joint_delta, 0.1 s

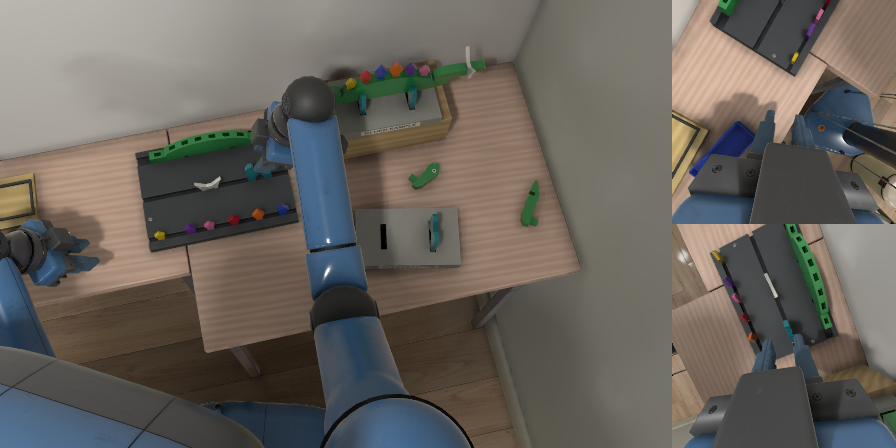R joints -12 30 76 22 -102 -75, 595 -20 129, -1 37 -93, 100 5 1, 28. L joints 25 -6 121 26 -108 -69, 411 268 109, 24 -34 -91, -81 -59 0, 26. Torso joints 711. Base. Camera 79 -159 1336, 32 1 -95, 5 -100 1

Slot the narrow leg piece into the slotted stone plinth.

R487529429512519429500 B500500500
